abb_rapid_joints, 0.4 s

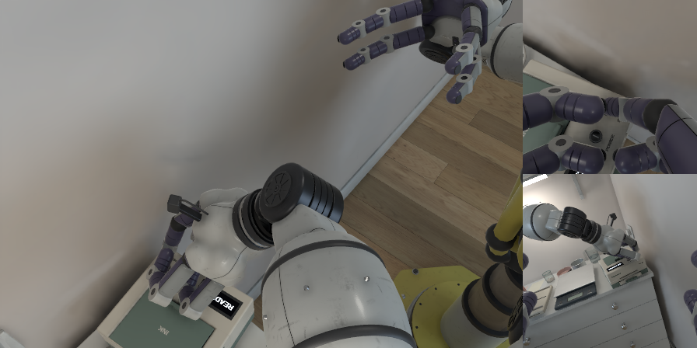R joints 63 17 -31 141 66 -69 136, 442 100 333, 23 97 -11, 91 -25 -32, 202, tips 29 -117 235, 29 116 235, -29 116 235, -29 -116 235. L joints -3 117 18 135 -105 70 -5, 624 573 121, 61 28 -74, 42 -91 0, 0, tips 0 1 235, 29 -18 173, -29 -18 173, -29 18 173. Torso joints 386. Camera 270 793 901, 33 -49 -80, -83 -56 0
T_ROB_R: MoveAbsJ [63.2,17.2,-31.3,141.2,65.5,-68.6,136.3], vmax, fine, tool0;
T_ROB_R: g_MoveTo 201.7;
T_ROB_R: Set_thumb [29.5,-116.6,234.6];
T_ROB_R: Set_index [29.5,116.4,234.7];
T_ROB_R: Set_middle [-29.5,116.4,234.7];
T_ROB_R: Set_ring [-29.5,-116.4,234.7];
T_ROB_L: MoveAbsJ [-2.8,117.4,17.7,135.3,-104.9,70.3,-5.1], vmax, fine, tool0;
T_ROB_L: g_MoveTo 0.0;
T_ROB_L: Set_thumb [0.1,0.5,235.2];
T_ROB_L: Set_index [29.5,-17.7,173.1];
T_ROB_L: Set_middle [-29.5,-17.8,173.1];
T_ROB_L: Set_ring [-29.5,17.9,173.2];
Set_torso [385.9];

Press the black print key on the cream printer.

T_ROB_R: MoveAbsJ [63.2,17.1,-31.3,141.1,65.5,-68.6,136.3], vmax, fine, tool0;
T_ROB_L: MoveAbsJ [-3.1,117.1,17.3,135.6,-105.8,70.1,-4.6], vmax, fine, tool0;
T_ROB_L: Set_thumb [0.2,-0.2,234.7];
T_ROB_L: Set_index [29.5,-18.2,172.8];
T_ROB_L: Set_middle [-29.5,-18.5,173.1];
T_ROB_L: Set_ring [-29.5,18.5,173.2];
